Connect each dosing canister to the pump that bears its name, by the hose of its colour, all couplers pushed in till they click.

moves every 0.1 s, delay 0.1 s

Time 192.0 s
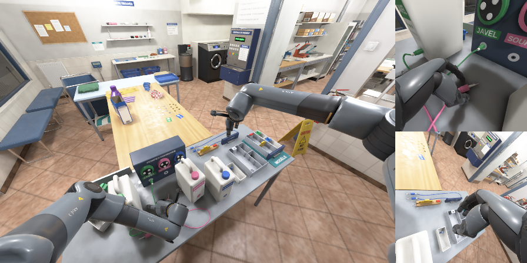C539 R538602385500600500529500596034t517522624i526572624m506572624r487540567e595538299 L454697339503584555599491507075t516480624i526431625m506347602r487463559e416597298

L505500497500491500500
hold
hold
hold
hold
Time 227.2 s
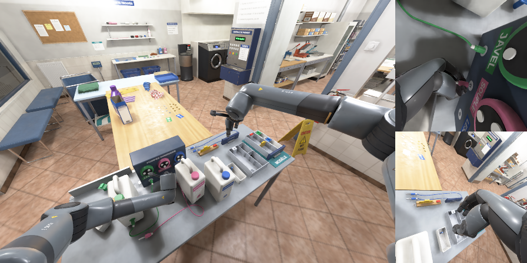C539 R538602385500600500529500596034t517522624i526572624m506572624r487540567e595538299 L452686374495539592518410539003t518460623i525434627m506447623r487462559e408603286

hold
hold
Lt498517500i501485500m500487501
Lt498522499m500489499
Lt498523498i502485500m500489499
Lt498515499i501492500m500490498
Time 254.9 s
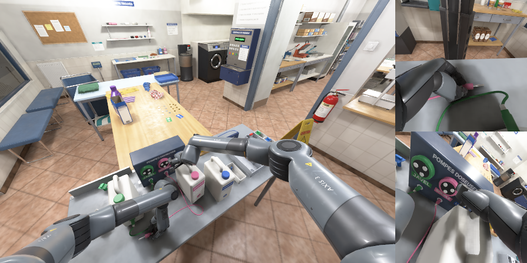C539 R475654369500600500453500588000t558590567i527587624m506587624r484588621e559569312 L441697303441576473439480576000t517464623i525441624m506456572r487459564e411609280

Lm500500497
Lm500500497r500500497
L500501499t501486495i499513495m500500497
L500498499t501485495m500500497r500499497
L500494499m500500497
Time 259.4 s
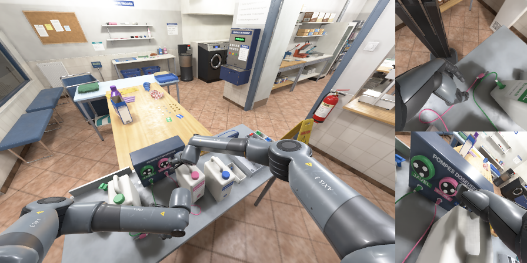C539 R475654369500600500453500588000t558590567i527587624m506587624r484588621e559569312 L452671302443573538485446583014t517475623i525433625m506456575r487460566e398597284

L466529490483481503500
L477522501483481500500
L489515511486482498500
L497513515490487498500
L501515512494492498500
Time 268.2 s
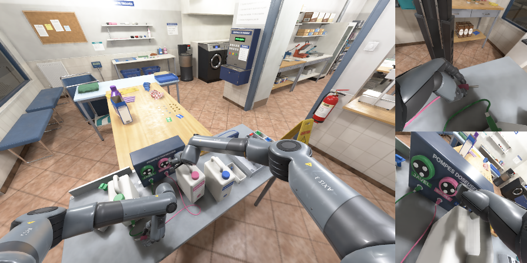C539 R475655369500600500453500588000t558590567i527587624m506587624r484588621e559569312 L441680296434575499467472590002t516466623i525440624m506455563r486457556e400599284

L529477501511520503500t504484495i499516494e514492523
L535473502512517503500t503490497i499510496e522483537
L540471505512513503500t503493498i499507497e530480542
L543471507511508502500e537478542
L545473507510505500500e542475539
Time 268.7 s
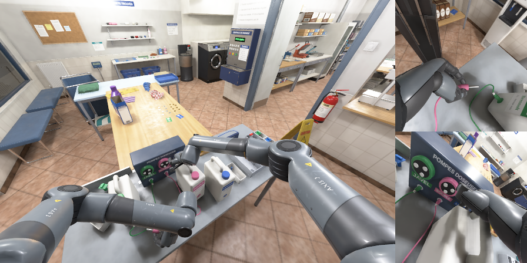C539 R475655369500600500453500588000t558590567i527587624m506587624r484588621e559569312 L457668298436568535497452588002t516466623i525440624m506455563r486457556e409593297

L547476506508504499500i499508498e546473535
L548481506506506497500t503491498i499509498e549473529
L549486506504509495500i499509497e545483518
L549494507504513493500t503489497i499511496e540495508
L548502509505517492500t503487496i499513495
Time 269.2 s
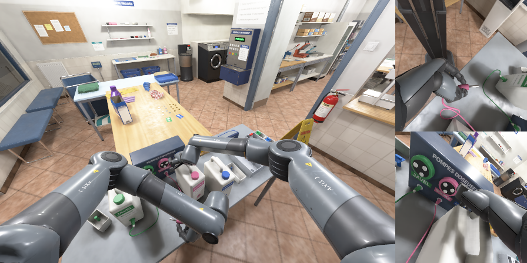C539 R475655369500600500453500588000t558590567i527587624m506587624r484588621e559569312 L486656303446565554507440579002t517466623i525440625m506455563r486457556e438580314

L543511514507519492500t503485495i499514495
L536520518509520491500t504483494i499516493
L527526522512520490500t504481493i499518492
L519530525514519490500e504509495
L513535527514518489500
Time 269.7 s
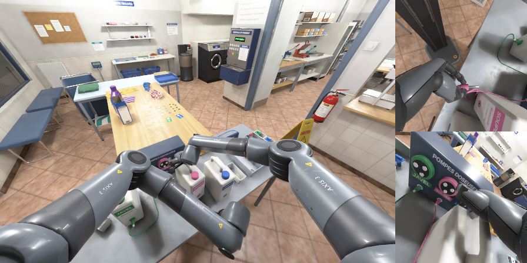C539 R475654369500600500453500588000t558590567i527587624m506587624r484588621e559569312 L507665313479559578522425562001t516465623i525441624m506455563r486457556e450583313

L508537527514517488500
L502536526512515490500
L498532522509511492500
L496525517505507495500
L494518511502503497500
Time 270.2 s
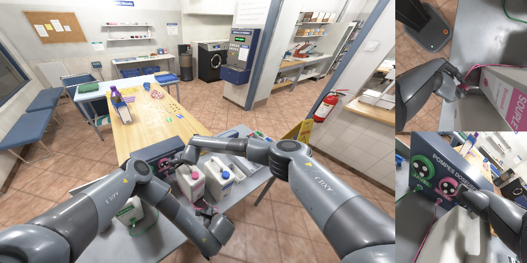C539 R475655369500600500453500588000t558590567i527587624m506587624r484588621e559569312 L512682327509541591520410539001t515465623i525441624m506455563r486457556e449588310

L495510506
L497504502t506488496i499512495
L499501500500501500500t506493498i499507497
hold
Lt504492498i499508498
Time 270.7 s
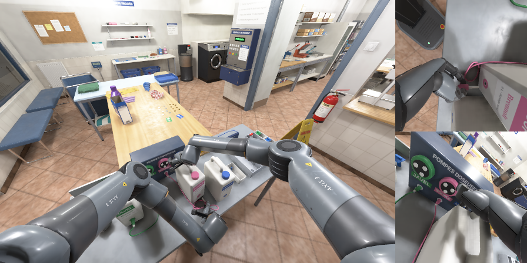C539 R475655369500600500453500588000t558590567i527587624m506587624r484588621e559569312 L511686329512540591520409537002t516466623i525441624m506455563r486457556e448589310

hold
hold
L496502502498499499500
L493503505497498497500
L492502506498498497500
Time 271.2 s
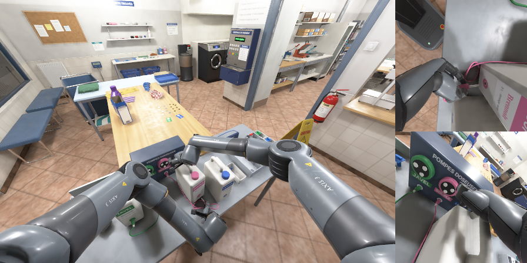C539 R475655369500600500453500588000t558590567i527587624m506587624r484588621e559569312 L510687329512541590519410539003t518466623i525440625m506455563r486457556e447589310

L493501506498498499500
L496501504499499500500
hold
Lt501492498
hold
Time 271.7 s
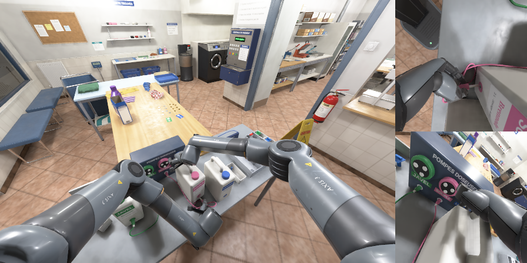C539 R475655369500600500453500588000t558590567i527587624m506587624r484588621e559569311 L507687332511543590516410541003t518466623i525440625m506455563r486457556e444588310

hold
hold
L500499499502502501500
L501499498503503502500
L501500498503503503500
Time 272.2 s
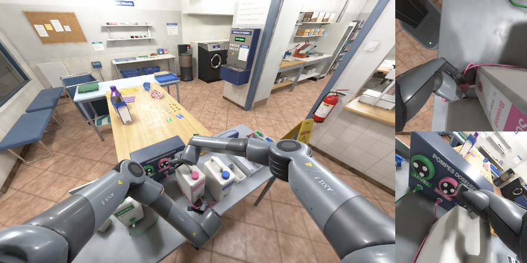C539 R475655369500600500453500588000t558590567i527587624m506587624r484588621e559569312 L507687332512542590518410539002t517466623i525440625m506455563r486457556e445588310

L500500499503503503500
L500500499502502502500
L500500500501501501500
hold
hold
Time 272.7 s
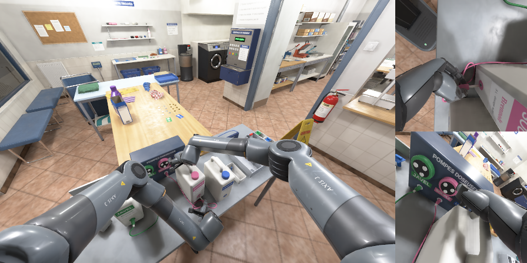C539 R475655369500600500453500588000t558590567i527587624m506587624r484588621e559569312 L508687331514539591522409535002t517466623i525440625m506455563r486457556e446589310

hold
L499499501499499499500
L498499502
L497500503
L497500504
L497500504
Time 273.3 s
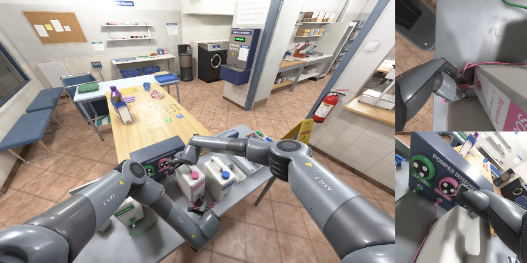C539 R475655369500600500453500588000t558590567i527587624m506587624r484588621e559569312 L507687332513539591521409536002t517466623i525440625m506455563r486457556e445588310

L497499503
R501502498 L497499503
R502504496 L497499503
R503505496 L497500503
R504504496
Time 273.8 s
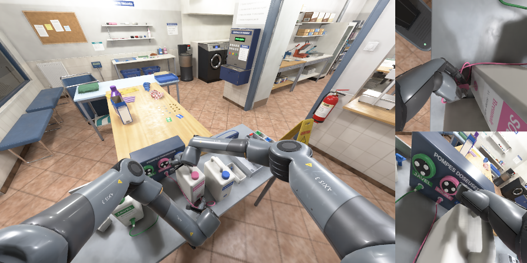C539 R475656368500600500453500588000t558590567i527587624m506587624r484588621e559569311 L505687334513540591521409536002t517466623i525440625m506455563r486457556e444587311

L499500501
Lt501490497i499510496
Lt502488496i499512495
Lt502486495i499514494
Lt503485495i499516494
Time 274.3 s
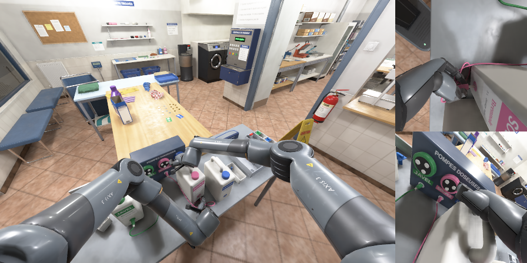C539 R476656368500600500453500588000t558590567i527587624m506587624r484588621e560570311 L505687334513540591521409536002t516466623i525440625m506455563r486457556e444587311

R501501498 Lt504477491i498523489m500500501r500500501
R502502497 L499500501t506467484i497532481
R503504496 L499500501501501501500i497533481
R503504496 Lt507467484
R504504495 L500499502m500500499r500500499
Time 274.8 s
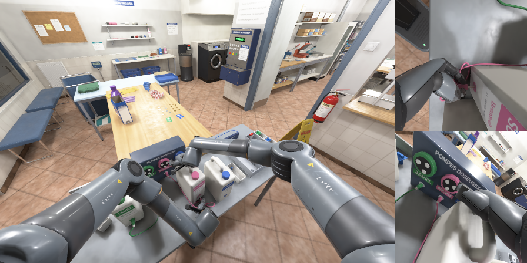C539 R477656367500600500452501588000t558590567i527587624m506587624r484588621e561569311 L505687334514539591522409536000t514464622i525441624m506455564r486457557e444587311

R504505494 L500499504t509468484
R505506493r500500501 L499499506
L497500507
R506508493 L496500508
R507509494r500497501 L497500508
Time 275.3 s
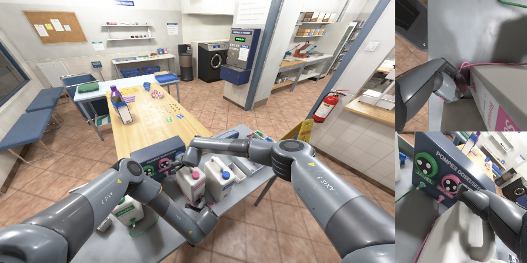C539 R477656367501600499452502588000t558590567i527587624m506588624r483591621e561569311 L504688336514540591521409536000t513463622i524442624m506455563r486457556e443587311

R506510494r501494500 L496500508
Rr501492500
R506511494m500498501r501491499 L497499504t512467484
R504509496m500497501r501491499 L498498501
R503508497m500496501r501490499 L499498499
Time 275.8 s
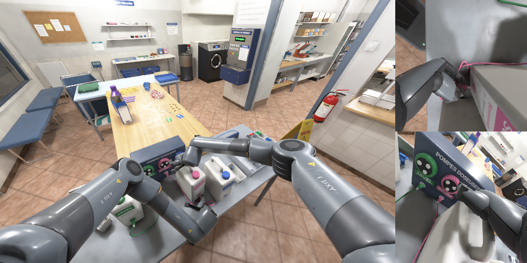C539 R477656367501600499451502587000t558590567i527587624m506588625r484590621e561569311 L504687336514540591521409536000t513463622i524443624m506455563r486457556e443587311

Rm500497500r501490499
L498499502
hold
hold
R504505493 L500497502497497497500t513467483
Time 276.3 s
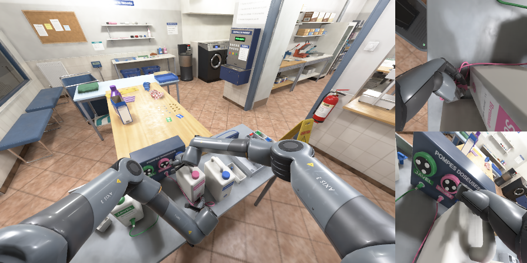C539 R476656367501600499452501588000t558590567i527587624m506586625r484588621e561569311 L504687335514540591522409536000t513463622i524443624m506455563r486457556e443587310

R505506493 L501496503494495494500
R505506493 L499496506496496496500
R506507493 L497498508
R507507494 L498501508t504476488i498523487
R507507494m500502499r500502501 L499502505t503478489i498521488
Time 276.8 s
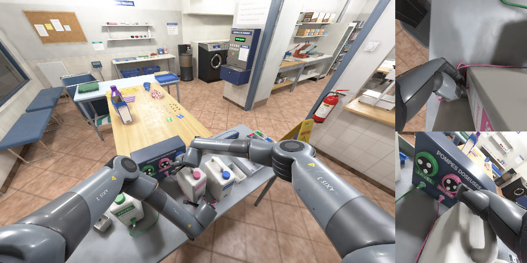C539 R477657366500600500452501588000t558590567i527587624m506585625r484587621e562569311 L503686338512544589514411542000t516456620i524450621m506455563r486457556e440585312

R506508494r500504501 L499501504t500508503i500495503m500501512r500502511
R506508494r500504501 L498500505i500496503
L497500505t502507503
Rr500499500 L497501505500500501500i500498502m500500503
Rr500496499 Li500499502
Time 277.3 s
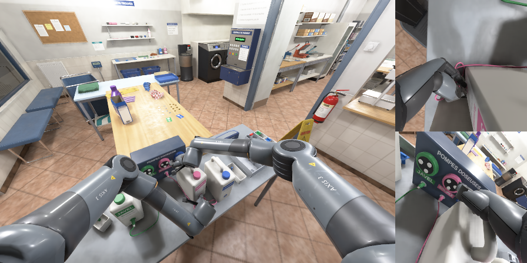C539 R477656366501600499452502587000t558590567i527587624m506588624r483592622e562569311 L503686339512545589514411543000t516464623i524450623m506456575r487460567e440585312

R507510495m500500501r501494499 Lt502489497i500504498m500500499r500500499
Rr501493499 Lt504475490i499517490m500500497r500500497
Rr501491499 L498500503t504469486i498523485
Rr501489499 Lt504480492i499516492m500500497r500500497
R501499499500500500500r501488499 L501499499500500500500t503490496i499508496m500500497r500500497
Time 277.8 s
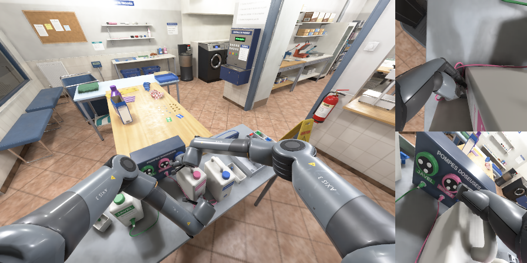C539 R477656366501600499451502587000t558590567i527587624m506588625r483590620e562569311 L503687339513545588515411543000t514458622i524452623m506456572r487459564e440584312

Rr501487500 Lt502499499i500501500m500500497r500500497
Rm500500499 Lt501501500i500497501m500500497r500500497
Rr501488501 Lm500500497r500500497
Rr501489501 Lr500499498
Lt501499500m500500499r500499500
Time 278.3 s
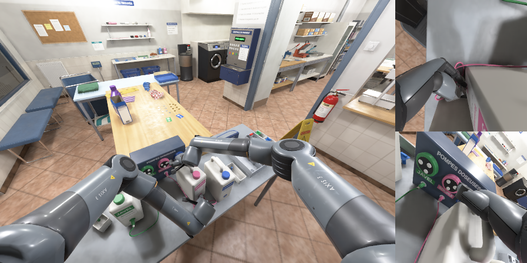C539 R477655366501600498450502587000t558590567i527587624m506588624r484589622e561568311 L503687339513545588514411543000t515461622i524449624m506456567r487459559e439584312

Lt502493498i500506498m500500501r500500502
Rr501489499 Lt502492497i499507497m500500502
Rr501490499 Lt502494498i500505498m500499500r500499500
R503502496r501492499 Lt502497499i500502499m500500499r500499499
R503502495 L502499499m500501500r500500501
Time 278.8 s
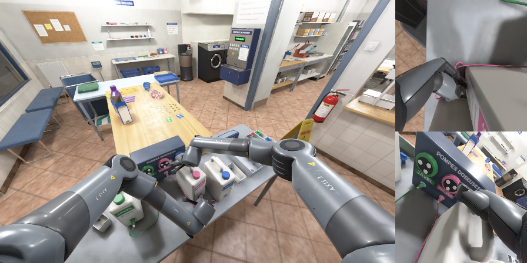C539 R477656366501600499451502587000t558590567i527587624m506588624r484589621e561568311 L503687339513545588515411543000t515459622i524450623m506455568r487458561e439584312

R504503494r501492499 Lm500501501r500501501
Lt502496500m500500502
Rr501491499
Rr501490499
Rr501489500 Lt502496499r500500501
Rr501488500 Li500503499
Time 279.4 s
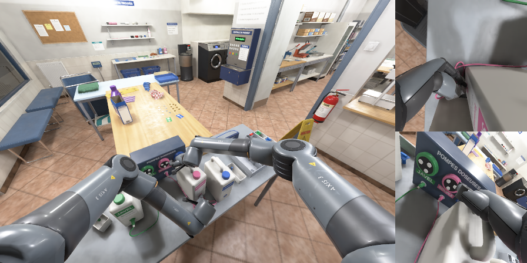C539 R477656366501600499451502587000t558590567i527587624m506588624r484590620e562568311 L503687339513545588514411543000t516459623i524450624m506456569r487459561e440584312

Li500503499
Rr501488501 Lt499514500
Lt499515500
Lt499513500
Rr501487500
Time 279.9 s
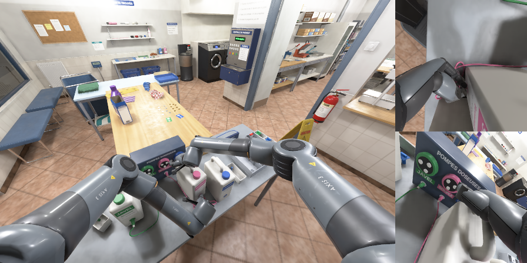C539 R477656366501600499451502587000t558590567i527587624m506588624r484590621e562568311 L503687339513545588514411544000t515468623i524451623m506456569r487459562e439584312

Rr501486499
hold
Rr501487499
hold
hold
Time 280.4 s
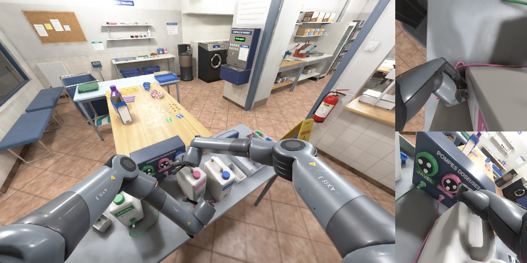C539 R477656366501600499450501587000t558590567i527587624m506588624r484589621e562568311 L503687339513545588514411544004t514474623i524452623m506456569r487459562e439584312

Rr501488499
hold
hold
L497496495501499501500
L494493490501498503500
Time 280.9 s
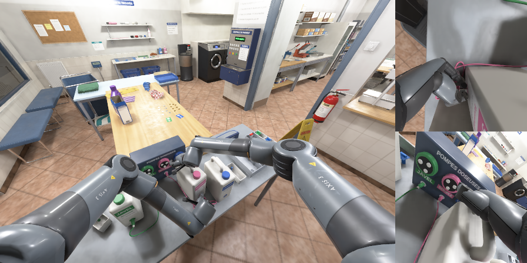C539 R477656366501600499450502587000t558590567i527587624m506588624r484589621e562568311 L503687339512545588515411543004t514474623i524452623m506456569r487459562e439584312

Rr501487499 L498492488501495507500
L504492487501492511500
L511492488502490515500
Rr501488500 L515493489502488517500
L516495490502488516500
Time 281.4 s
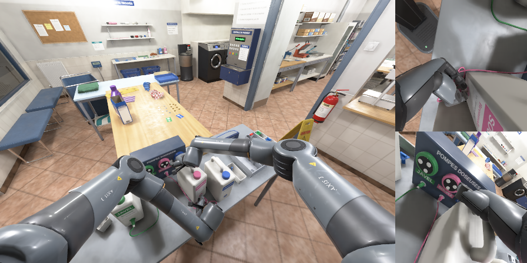C539 R477656366501600499451501587000t558590567i527587624m506588624r484589621e562568311 L503683334496544590524413543003t514474623i524453622m506456569r487459562e447586311

L514496491502490514500
L511496493502492511500
Rr501488500 L508497495501494507500e517510488
L504498497500497504500e506510491
Le499507495
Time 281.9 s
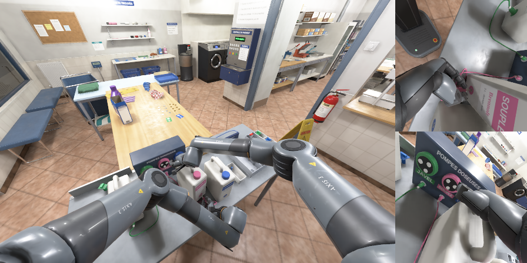C539 R477656366501600499451501587000t558590567i527587624m506588624r484589621e562568311 L508681330470537588536419546003t514474623i524453622m506456569r487459562e464593303

hold
Rr501489500
hold
Rr501490499
hold
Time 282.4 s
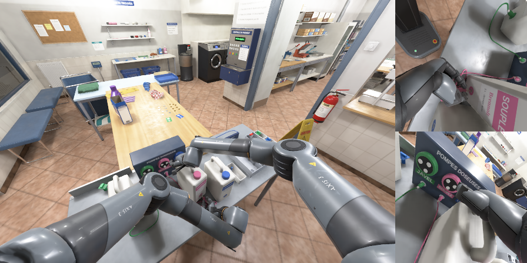C539 R477656366501600499451501587000t558590567i527587624m506588624r484589621e562568311 L508681330470537588537419546003t514474623i524453622m506456569r487459562e464594302

hold
R501502496 L501499498
Rr501491499
hold
Rr501492500
hold
Rr501492501
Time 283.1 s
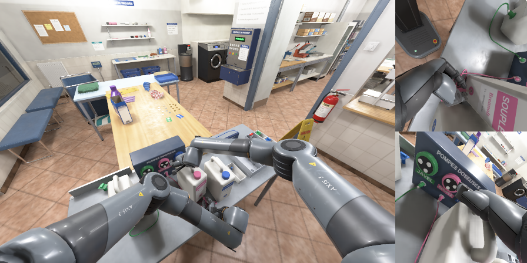C539 R477656366501600499451501587000t558590567i527587624m506588624r484589620e562568311 L508680330470537588537419546003t514474623i524453622m506456569r487459562e464594302

Lt509500501i501493501
Rr501492501
Li501493501
Li500493500
Li501492501
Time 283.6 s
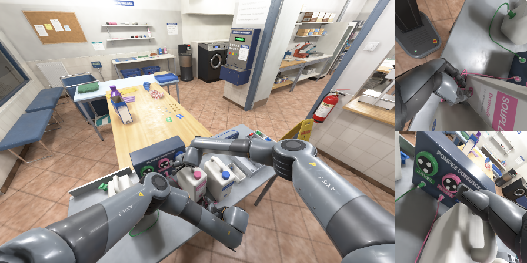C539 R477656366501600499451501587000t558590567i527587624m506588624r484589622e562568311 L508680330470537588537419546007t523474624i524446623m506456569r487459562e464594302

Rr501492499 Li501491501
Li501492501
Rr501493499
Rr501494499
hold
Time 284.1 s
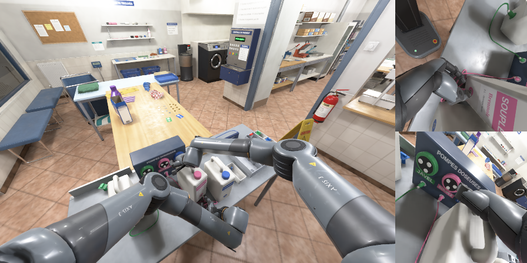C539 R477656366501600499451501587000t558590567i527587624m506588624r484588621e562568311 L508680330470537588537419546013t523474624i525435624m506456569r487459562e464594302

Rr500495499
Rr500495500
Rr500495501
Rr501495502 L501502501
L503505503499501500500e501506495
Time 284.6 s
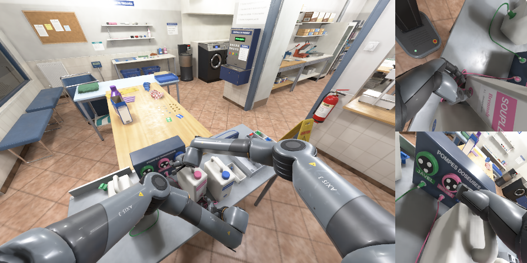C539 R477656366501600499451502587000t558590567i527587624m506588624r484589621e562569311 L508681331470536588537419546013t523474624i525434624m506456569r487459562e464594302

Rr501494502 L505509505499502500500e501511491
L505513507498503500500e502513489
Rr501494500 L506513507498503500500e504512488
Rr500495499 L506512505499502500500e507510487
Rr500499498 L507510502499502500500e508509488
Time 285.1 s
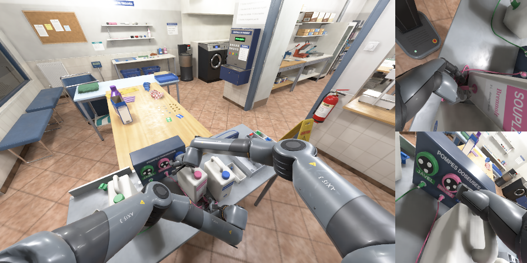C539 R477656366501600499451502587000t558590567i527587624m506588624r484589622e562569311 L511687334473539588539421547013t523474624i525434624m506456570r487459562e466600296

Rr500500498 L507506500e506507490
Rr500500498 L505503499e504506492
Le501505495
Rr500497499 L501501500
Rr500495501
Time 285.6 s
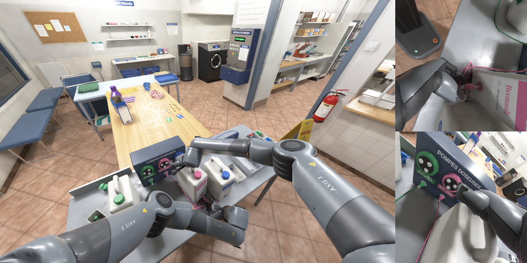C539 R477656366501600498451502587000t558590567i527587624m506588624r483591620e562569311 L513689334474539588539421547013t523474624i525434624m506456569r487459562e468603292

Rr501494502
Rr501494503 L500499499
Rr501493503
hold
Rr501492500 L501499499
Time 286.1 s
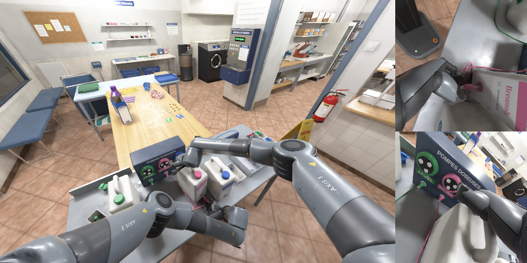C539 R477656366501600499451502587000t558590567i527587624m506588624r484589623e562569311 L513689334474539588539421547013t523474624i525434624m506456570r487459562e468603292

Rr501494499 L502498499e499504497
Rr500498498 L502498498e499505497
Rr500501498 L501499499
Rr500502497
Rr500500498
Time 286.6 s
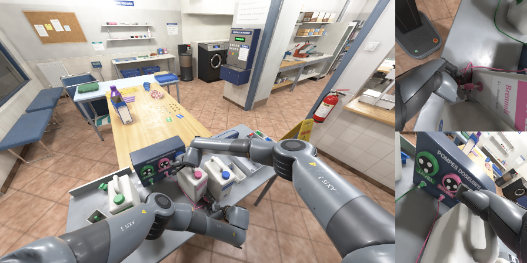C539 R477656366501600499451502587000t558590567i527587624m506588624r484590621e562569311 L514689334474539588539421547013t523474624i525434624m506456570r487459562e468604292

Rr500498499
Rr500496501 Lt500495500i500506500
Rr501494502 Lt500490500i499520493
Rr501494503 Li499520492
Rr501494503 Lt500494500i499516492
Rr501493503 Lt500492499i499517489
